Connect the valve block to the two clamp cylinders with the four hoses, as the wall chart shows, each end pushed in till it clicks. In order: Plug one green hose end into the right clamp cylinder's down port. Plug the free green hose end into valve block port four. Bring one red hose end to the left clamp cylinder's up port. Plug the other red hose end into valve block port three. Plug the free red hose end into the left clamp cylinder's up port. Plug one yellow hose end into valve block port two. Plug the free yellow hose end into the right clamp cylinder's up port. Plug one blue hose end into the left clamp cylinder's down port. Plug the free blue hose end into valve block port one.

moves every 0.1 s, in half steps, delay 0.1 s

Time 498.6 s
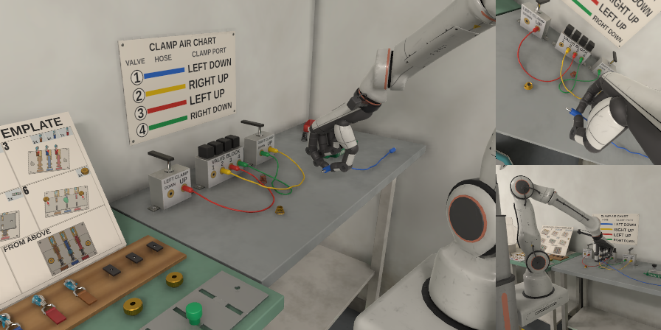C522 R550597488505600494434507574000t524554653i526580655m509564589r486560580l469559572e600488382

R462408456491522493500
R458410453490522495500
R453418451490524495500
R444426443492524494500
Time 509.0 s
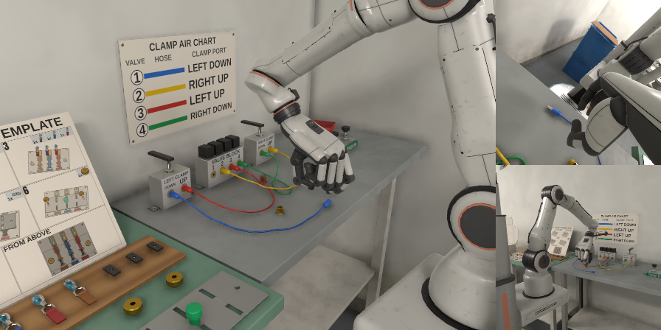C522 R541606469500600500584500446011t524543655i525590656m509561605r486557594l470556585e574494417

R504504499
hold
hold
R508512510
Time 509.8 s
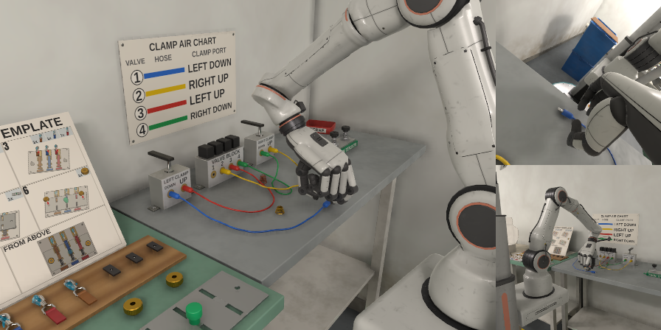C522 R545615474500600500583500444011t524543655i525590656m509561605r486557594l470556585e572496421

R508526506
R505512502
hold
hold
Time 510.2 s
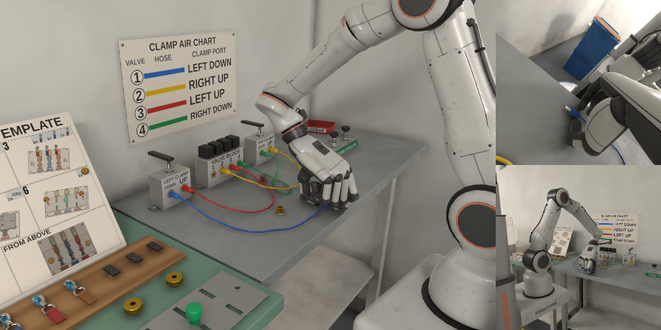C522 R546619475500600500583500444011t524543654i525590655m509561605r486557594l470556585e571497424

Rt500502500i500499501
Rt500505500i500497501
hold
Ri500496501
Rt500502500i500496501
Rt500502500i500496501
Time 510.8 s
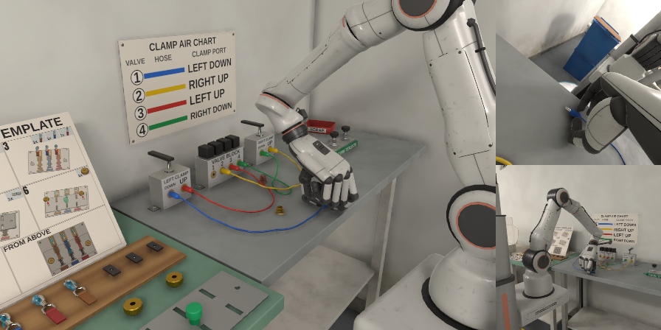C522 R546619475500600500583500444005t524548655i525587656m509561605r486557594l470556585e571497424

Rt500503500i500496501
Rt500503500i500496501
Rt500503500i500496501
Rt501503498i501497499l500500499
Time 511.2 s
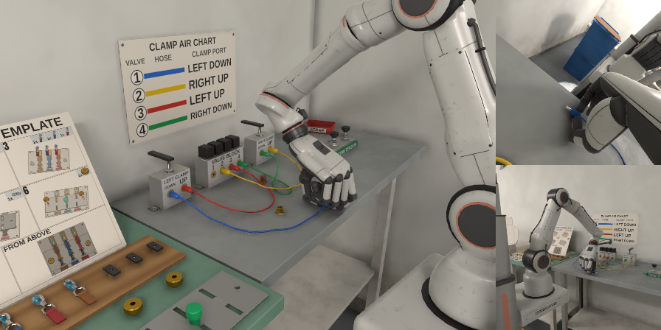C522 R546619475500600500583500444001t524550655i526583656m509561605r486557594l470556585e571497424

Rt502515492i503487492m500500496r499501497l500500497
Rt504524486i505477486r500500496l501500496
Rt504527484i505475484m500500495r500500496l501501496
Rt504527485i505475485m500500495r500500496l501501496
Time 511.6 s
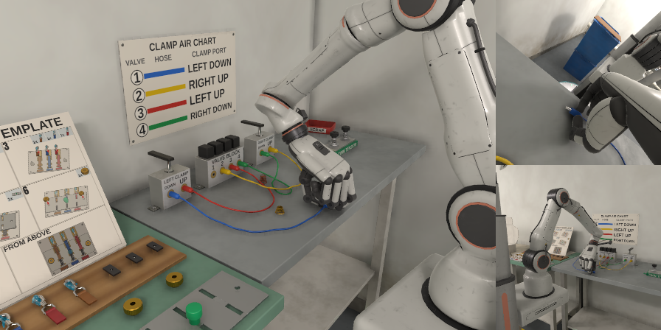C522 R546619475500600500583500444000t525553653i526580654m509561602r486557591l470556582e571497424

Rr500500496l501501497
Rm500500496r500501496l500501497
Rm500500496r500501496l500501497
R499496498
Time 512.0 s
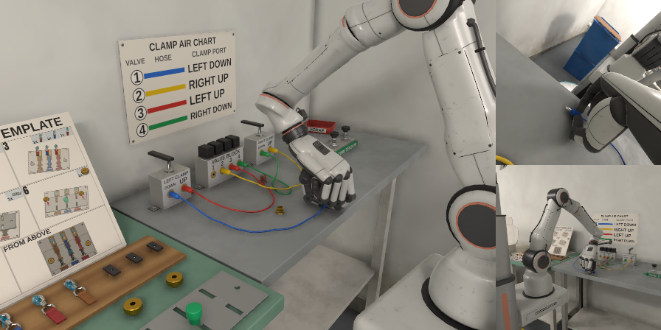C522 R546619475500600500583500444000t524553653i526580655m509562596r486557586l470558577e571497424

R497480499499498498500m500500496r499501496l500501497
R496462501499492498500
R487448505499476496500m500501497r499501497l500501497
R477440506498462494500
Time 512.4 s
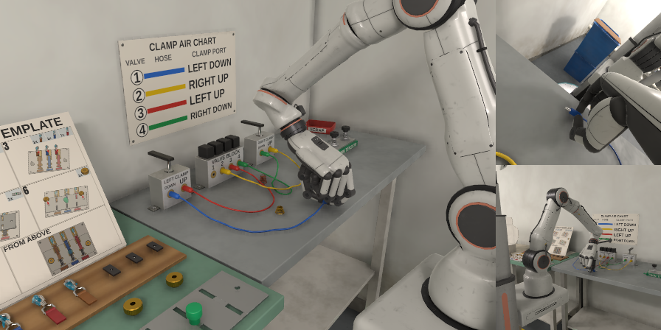C522 R545615475500600500585500447000t524554653i526580655m509562592r486558582l469559574e572496422

R464440506497454491500m500502498r500502499
R456442507499448490500
R444454509499446490500
R434466510501446489500i506475483r500502499
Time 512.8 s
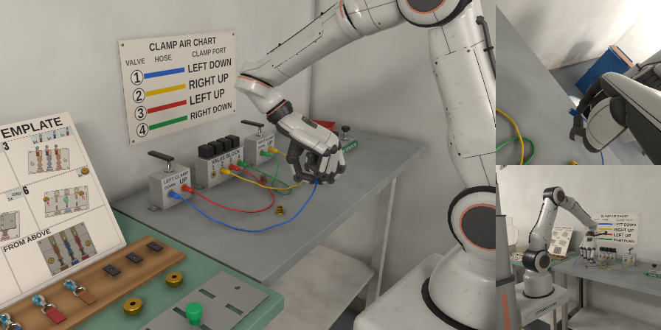C522 R538603477506600499597494477000t524554653i526580655m509564589r486560580l469559572e570495417

R422482512502446489500
R415492512503446490500
R409498512503446490500
R407500513504446492500
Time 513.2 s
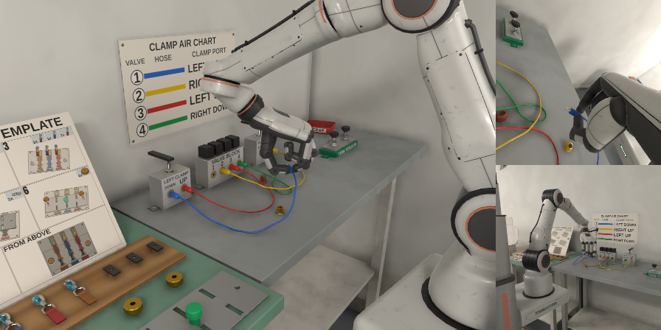C522 R523598480513599503598486517000t524554653i526580655m509564589r486561579l469559572e562497416

R409500512504446494500
R414502515506446494500
R427506521507448495500
R440512527508452497500
